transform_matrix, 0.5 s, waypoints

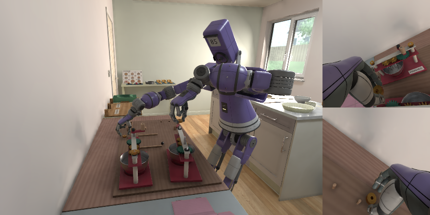R 684 -243 41, -1 0 -100, 97 -26 -1, 38, tips 15 20 124, 24 73 125, 6 73 125, -10 40 66. L 531 222 272, 0 0 -100, -100 0 0, 18, tips 15 -26 125, 24 -58 125, 7 -60 125, -10 -43 56. Base. Camera 913 870 542, -40 -88 -28, -91 41 0
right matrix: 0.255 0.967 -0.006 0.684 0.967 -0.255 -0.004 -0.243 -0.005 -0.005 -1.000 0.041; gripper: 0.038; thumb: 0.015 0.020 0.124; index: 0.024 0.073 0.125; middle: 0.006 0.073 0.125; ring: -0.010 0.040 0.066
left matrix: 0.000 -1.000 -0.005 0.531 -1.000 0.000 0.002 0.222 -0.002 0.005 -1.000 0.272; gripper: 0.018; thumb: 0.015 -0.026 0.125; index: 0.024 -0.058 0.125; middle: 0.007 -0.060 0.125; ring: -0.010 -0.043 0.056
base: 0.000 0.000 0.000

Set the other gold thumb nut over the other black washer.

right matrix: 0.255 0.967 -0.005 0.683 0.967 -0.255 -0.004 -0.243 -0.005 -0.004 -1.000 0.026; gripper: 0.037; thumb: 0.015 0.022 0.124; index: 0.024 0.072 0.125; middle: 0.006 0.072 0.125; ring: -0.010 0.040 0.065
left matrix: 0.000 -1.000 -0.005 0.531 -1.000 0.000 0.002 0.222 -0.002 0.005 -1.000 0.273; gripper: 0.003; thumb: 0.017 -0.040 0.122; index: 0.022 -0.051 0.123; middle: 0.006 -0.053 0.122; ring: -0.010 -0.042 0.056
